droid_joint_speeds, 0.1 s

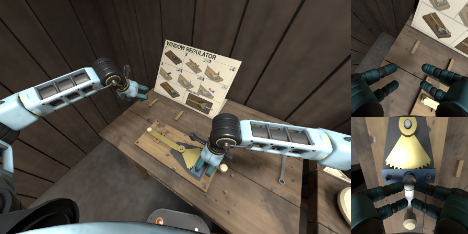R joints 74 38 -90 127 -108 89 -67, 338 -74 870, 3 2 -100, 91 -41 2, 15, tips 19 -16 107, 19 15 108, -19 10 110, -19 -10 110. L joints 69 63 -70 109 -118 72 -39, 561 268 945, 49 -4 -87, 6 -99 8, 40, tips 19 28 112, 19 -28 112, -19 -28 112, -19 28 112. Torso joints 675. Base. Camera 129 15 1370, 62 10 -77, 17 -99 0

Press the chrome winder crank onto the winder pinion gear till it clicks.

[0.00, 0.00, 0.00, 0.01, 0.00, 0.01, 0.01, 1.00, 0.000, 0.000, 0.000, 0.000, 0.000, 0.000, 0.000, 0.000, 0.000, 0.000, 0.000, 0.000, 0.00, 0.01, 0.00, 0.00, 0.01, -0.01, -0.01, 0.64, 0.000, 0.000, 0.000, 0.000, 0.000, 0.000, 0.000, 0.000, 0.000, 0.000, 0.000, 0.000, 0.000, 0.000, 0.000, 0.00]
